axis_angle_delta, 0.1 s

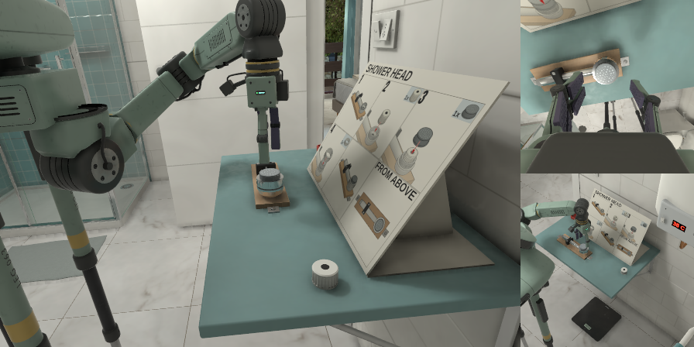R 589 -20 119, 0 0 -100, -32 -95 0, 76. Camera 483 -644 327, 13 92 -38, 98 -17 -6

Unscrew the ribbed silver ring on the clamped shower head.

position: 0.1 0.1 -1.0; rotation: 0.00 0.01 1.00 0.5; gripper: 7.2
